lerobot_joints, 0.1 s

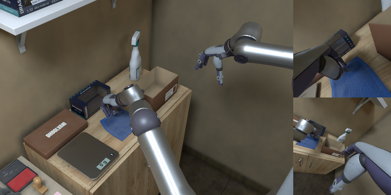R joints -31 12 97 -39 51 38, 505 -145 339, 0 0 -100, 99 11 0, 106, tips 16 -12 136, 28 115 137, 6 116 138, -18 116 134. L joints -9 59 76 -86 38 96, 755 183 37, 10 5 -99, -90 -42 -11, 0, tips 18 -48 134, 24 -64 138, 5 -62 137, -12 -58 134. Camera -213 522 1007, 67 -36 -65, -45 -89 3
{"right_j1.pos": -30.9, "right_j2.pos": 11.7, "right_j3.pos": 96.6, "right_j4.pos": -39.0, "right_j5.pos": 51.3, "right_j6.pos": 37.7, "right_grip.pos": 100, "right_thumb_x.pos": 16.4, "right_thumb_y.pos": -12.1, "right_thumb_z.pos": 135.7, "right_index_x.pos": 28.4, "right_index_y.pos": 114.7, "right_index_z.pos": 137.3, "right_middle_x.pos": 5.5, "right_middle_y.pos": 115.8, "right_middle_z.pos": 137.9, "right_ring_x.pos": -17.6, "right_ring_y.pos": 115.8, "right_ring_z.pos": 133.9, "left_j1.pos": -9.0, "left_j2.pos": 59.2, "left_j3.pos": 75.6, "left_j4.pos": -86.0, "left_j5.pos": 37.9, "left_j6.pos": 96.4, "left_grip.pos": 0, "left_thumb_x.pos": 17.7, "left_thumb_y.pos": -47.9, "left_thumb_z.pos": 133.6, "left_index_x.pos": 23.6, "left_index_y.pos": -63.9, "left_index_z.pos": 137.7, "left_middle_x.pos": 5.5, "left_middle_y.pos": -61.7, "left_middle_z.pos": 137.2, "left_ring_x.pos": -12.4, "left_ring_y.pos": -58.4, "left_ring_z.pos": 133.9}

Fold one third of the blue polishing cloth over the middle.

{"right_j1.pos": -30.9, "right_j2.pos": 11.7, "right_j3.pos": 96.6, "right_j4.pos": -39.1, "right_j5.pos": 51.3, "right_j6.pos": 37.8, "right_grip.pos": 100, "right_thumb_x.pos": 16.4, "right_thumb_y.pos": -12.1, "right_thumb_z.pos": 135.7, "right_index_x.pos": 28.4, "right_index_y.pos": 114.7, "right_index_z.pos": 137.3, "right_middle_x.pos": 5.5, "right_middle_y.pos": 115.7, "right_middle_z.pos": 137.9, "right_ring_x.pos": -17.6, "right_ring_y.pos": 115.8, "right_ring_z.pos": 133.9, "left_j1.pos": -9.3, "left_j2.pos": 55.4, "left_j3.pos": 84.9, "left_j4.pos": -99.0, "left_j5.pos": 39.7, "left_j6.pos": 110.3, "left_grip.pos": 0, "left_thumb_x.pos": 21.7, "left_thumb_y.pos": -76.2, "left_thumb_z.pos": 118.3, "left_index_x.pos": 21.6, "left_index_y.pos": -40.9, "left_index_z.pos": 127.4, "left_middle_x.pos": 5.5, "left_middle_y.pos": -50.2, "left_middle_z.pos": 132.2, "left_ring_x.pos": -12.5, "left_ring_y.pos": -57.6, "left_ring_z.pos": 133.9}
